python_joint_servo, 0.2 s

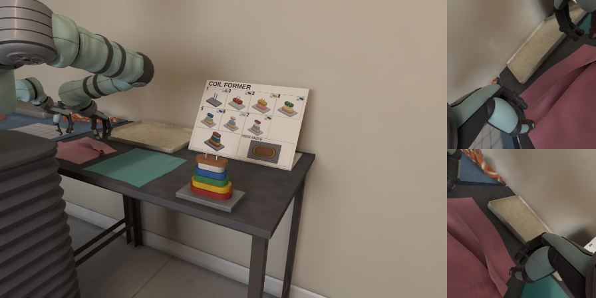R joints 80 20 -91 98 65 -98 137, 446 46 65, 0 0 -100, 100 -3 0, 14, tips 12 26 105, 18 53 105, 3 53 105. L joints 26 58 -43 124 47 -84 87, 428 231 58, 1 0 -100, -100 3 -1, 21, tips 13 -23 105, 18 -56 105, 4 -56 105. Torso joints 267. Base. Camera -290 -825 407, 85 41 -34, 45 -89 3
right.servo_j([1.398, 0.347, -1.590, 1.703, 1.140, -1.718, 2.393])
right.gripper.move(0.014)
right.move_thumb(0.012, 0.026, 0.105)
right.move_index(0.018, 0.053, 0.105)
right.move_middle(0.003, 0.053, 0.105)
left.servo_j([0.454, 1.018, -0.751, 2.167, 0.814, -1.473, 1.513])
left.gripper.move(0.021)
left.move_thumb(0.013, -0.023, 0.105)
left.move_index(0.018, -0.056, 0.105)
left.move_middle(0.004, -0.056, 0.105)
torso.move(0.267)
base.move(0.000, 0.000, 0.000)

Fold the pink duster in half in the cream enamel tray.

right.servo_j([1.399, 0.355, -1.582, 1.675, 1.129, -1.685, 2.351])
right.move_thumb(0.013, 0.026, 0.105)
right.move_index(0.018, 0.052, 0.105)
right.move_middle(0.003, 0.053, 0.106)
left.servo_j([0.454, 1.018, -0.751, 2.168, 0.814, -1.474, 1.513])
left.gripper.move(0.045)
left.move_thumb(0.013, -0.009, 0.105)
left.move_index(0.018, -0.069, 0.105)
left.move_middle(0.004, -0.069, 0.105)
